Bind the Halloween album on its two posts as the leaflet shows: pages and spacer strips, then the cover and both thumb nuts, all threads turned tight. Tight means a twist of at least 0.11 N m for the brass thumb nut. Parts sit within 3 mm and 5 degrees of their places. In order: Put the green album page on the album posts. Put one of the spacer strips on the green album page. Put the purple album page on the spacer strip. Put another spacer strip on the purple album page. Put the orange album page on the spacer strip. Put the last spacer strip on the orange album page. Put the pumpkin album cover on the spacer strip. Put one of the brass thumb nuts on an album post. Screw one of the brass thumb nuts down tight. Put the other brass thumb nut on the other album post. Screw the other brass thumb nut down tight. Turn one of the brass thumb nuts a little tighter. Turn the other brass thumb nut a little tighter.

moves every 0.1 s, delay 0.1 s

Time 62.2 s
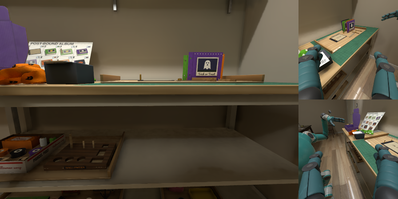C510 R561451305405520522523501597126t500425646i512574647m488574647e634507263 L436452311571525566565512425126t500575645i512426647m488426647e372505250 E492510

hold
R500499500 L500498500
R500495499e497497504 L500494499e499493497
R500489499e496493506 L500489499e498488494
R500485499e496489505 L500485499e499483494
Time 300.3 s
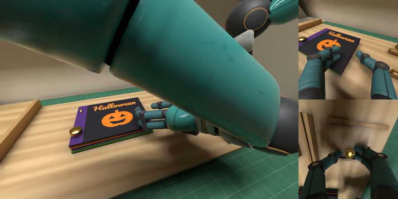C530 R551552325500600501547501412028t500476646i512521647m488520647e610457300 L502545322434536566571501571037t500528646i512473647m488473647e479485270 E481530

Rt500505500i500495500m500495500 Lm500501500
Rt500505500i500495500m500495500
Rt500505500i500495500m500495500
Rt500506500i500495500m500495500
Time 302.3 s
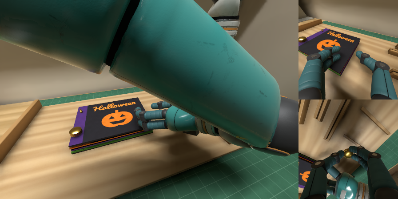C530 R533536323500600500591500457013t500482645i512510646m488514647e599452302 L500547320434536566571500571038t500528646i512473647m488473647e477486267 E481530

R462484504500458501500e472498513
R460486506500459501500e467499513
R457491505499458500500e462502514
R453494507500457501500e458504513
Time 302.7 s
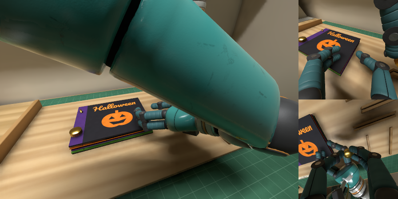C530 R515530326500600500598500520013t500482645i512510646m488514647e584451308 L500547320434536566571501571038t500528646i512473647m488473647e477486267 E481530

R451499507500458501500
R450503508500460501500t500525488m500476489
R449507508500460501500
R452509506500459501500
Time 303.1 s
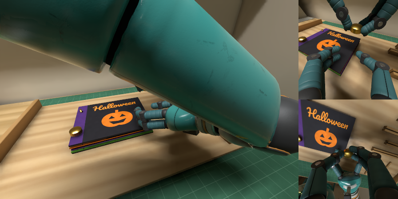C530 R496529332500600499568500573013t500482645i512510646m488514647e565455314 L502545322434536566571501571038t500528646i512473647m488473647e479485270 E481530

R454509504501458501500
R460509503501459501500
R465509501500458501500
R469509499500458501500
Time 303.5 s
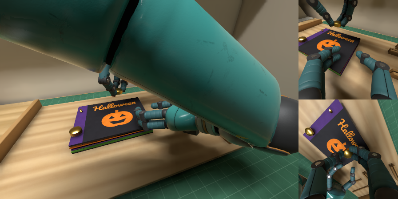C530 R477533333501600500511500599013t500482645i512510646m488514647e547461313 L502545322434536566571501571038t500528646i512473647m488473647e479485270 E481530

R473508498500458501500
R475507497500458501500
R476507496500458501500
R477508496500458501500
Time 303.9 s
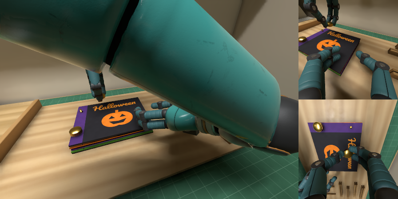C530 R466536332501600500449500586013t500482645i512510646m488514647e535465310 L502545322434536566571501571038t500528646i512473647m488473647e479485270 E481530

R478508496500459501500
R480506497500465501500
R485505498500473501500
R492503499500485501500
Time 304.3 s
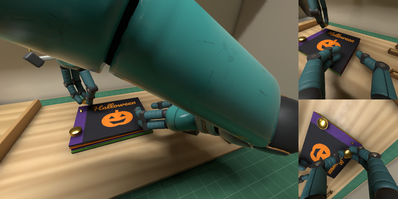C530 R457539331500600500413500549013t500482645i512510646m488514647e526469306 L502545322434536566571501571038t500528646i512473647m488473647e479485270 E481530

hold
Rm500475488
hold
hold
hold
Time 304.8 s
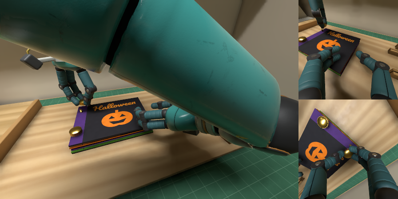C530 R457539330500600500411500545013t500482645i512510646m488514647e525469305 L502545322434536566571501571038t500528646i512473647m488473647e479485270 E481530

hold
hold
R500500500
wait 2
R498502505
R496503509500499500500
hold
R499501502
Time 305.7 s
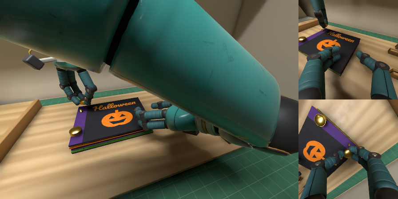C530 R456540333500600500411500545013t500482645i512510646m488514647e523470304 L502545322434536566571501571038t500528646i512473647m488473647e479485270 E481530

hold
hold
hold
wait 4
R497501493500501500500
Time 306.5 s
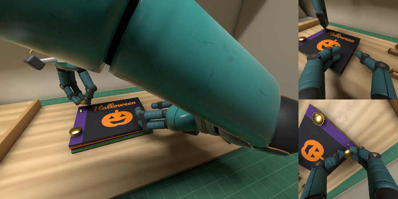C530 R456540333500600500411500545013t500482645i512510646m488514647e523470304 L502545322434536566571501571038t500528646i512473647m488473647e479485270 E481530

R494502487
R495504490
R497505496
R499504499
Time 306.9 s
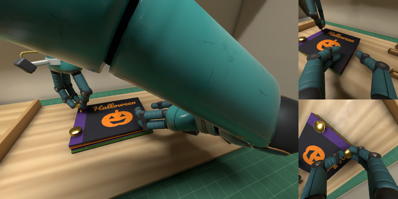C530 R454541329500600500411500546013t500482645i512510646m488514647e522470304 L502545322434536566571501571038t500528646i512473647m488473647e479485270 E481530

R500502500
hold
Rt500525489m500475487
hold
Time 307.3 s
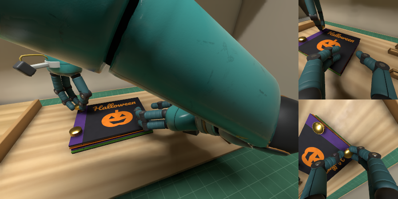C530 R453542329500600500411500545013t500482645i512510646m488514647e522471303 L502545322434536566571501571038t500528646i512473647m488473647e479485270 E481530

R500502500
R500503500
R500504500
R500504501
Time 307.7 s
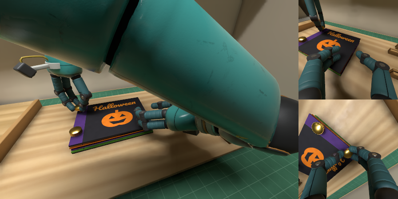C530 R453543329500600500411500546013t500482645i512509645m488514646e522471303 L502545322434536566571501571038t500528646i512473647m488473647e479485270 E481530

R500504500
R500503500
R500502500
hold
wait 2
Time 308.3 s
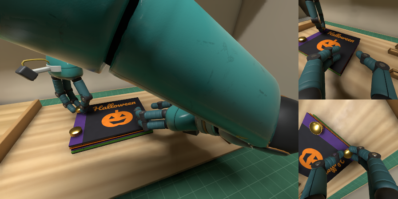C530 R453544329500600500411500545013t500481645i512509645m488513646e522472303 L502545322434536566571501571038t500528646i512473647m488473647e479485270 E481530

hold
R500501501500523500500
R500502501500546499500
R500502502500554499500
R501502502500556499500
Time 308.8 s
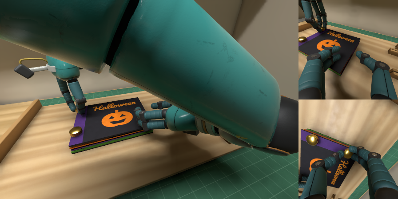C530 R453544329500600500447500585013t500481645i512509645m488513646e521472303 L502545322434536566571501571038t500528646i512473647m488473647e479485270 E481530

R501502502500556499500
R501502502500556499500
R502502502500555499500
R502502501500555499500e501496500
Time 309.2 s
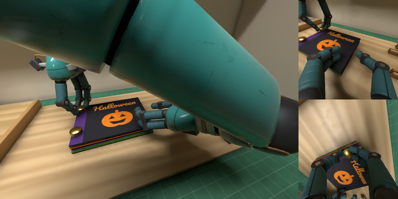C530 R453544330500600500528500596013t500481645i512509645m488513646e521472303 L502545322434536566571501571038t500528646i512473647m488473647e479485270 E481530

R503502501500556499500
R503502501500556499500
R503502501500556499500
R503502500500556499500
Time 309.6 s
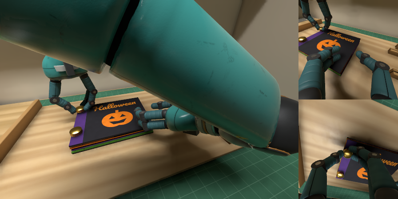C530 R452545327500600500590500544013t500481645i512509645m488513646e519471300 L500546319434536566571501571038t500528646i512473647m488473646e477486268 E481530

R503502500500556499500
R503502499500556499500
R503502499500557499500
R503502499500556499500
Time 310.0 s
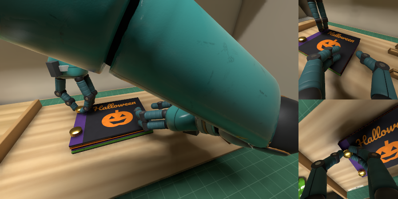C530 R452545327499600500593501463013t500481645i512509645m488513646e520470301 L500546320434536566571501571038t500528646i512473647m488473646e477486268 E481530

R502502498500556498500 Lm500501500
R502502498500556498500
R502502498500556499500
R501502498500556499500
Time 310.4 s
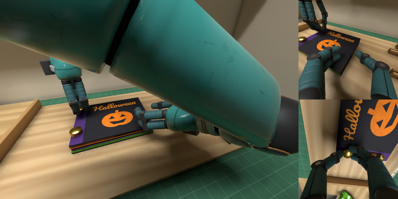C530 R452545326500600501534501406013t500481645i512509645m488513646e520469301 L500546319434536566571501571037t500528646i512473647m488473646e477486268 E481530

R501502498499556499500
R501502498499556499500
R500502499500556499500
R500502499500556499500
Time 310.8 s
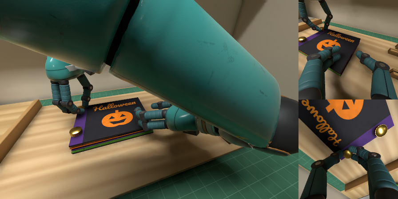C530 R452545326500600501453500412013t500481645i512509645m488513646e520468301 L500546319434536566571501571038t500528646i512473647m488473646e477486268 E481530

R500502499500555499500t500527487i500485493m500477489
R500503500499556499500
R500503500499556499500
R500502500500553499500 Lm500501500
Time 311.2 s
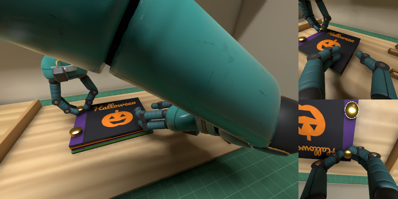C530 R451545326500600500403500476013t500481645i512509645m488513646e518467300 L500546320434536566571501571038t500528646i512473647m488473646e477486268 E481530

R500502500500533499500
hold
Lm500500501
hold
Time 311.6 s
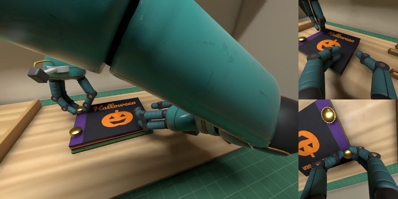C530 R451545326500600501400500504015t500481645i512510646m488514646e518467300 L500546319434536566571501571038t500528646i512473647m488473647e477486268 E481530

Rt500520491i500488494m500482492
Rt500507498i500496499m500493498
Rt500499500i500501500m500501500 Lm500500499
Rt500498500i500502500m500502500
R501503500500501500500t500497500i500503500m500503500
R501502500t500496500i500504500m500503500
Rt500494500i500512500m500507500 Lm500501501
R500498501t500494500m500508500
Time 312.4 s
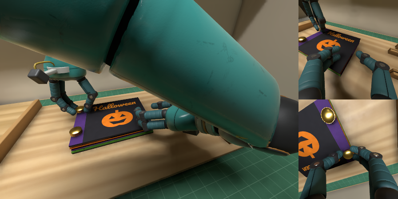C530 R454545328500600501400500505022t500477646i512514646m488518646e520466303 L502545322434536566571501571038t500528646i512473647m488473646e479485270 E481530

R500496501500496500500t500497500i500508501m500506500
R501495500499477500500t500501500m500502500
R502497500499456500500t500503500
R502499500500447501500
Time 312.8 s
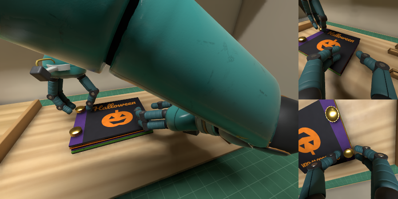C530 R454543329500600500402500481033t500473646i512523647m488524646e521465303 L503545322434536566571500571038t500528646i512473647m488473647e479485270 E481530

R502499501500445501500
R503499502500444501500
R503499502499445501500
R502500501499446500500
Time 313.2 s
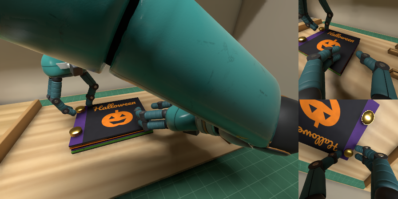C530 R453543326499600500448500414031t500476645i512524647m488524646e521467302 L500546319434536566571500571038t500528646i512473647m488473647e477486268 E481530

R501501501500444500500
R500501501500445501500
R500500502500445501500
R500500502500444501500
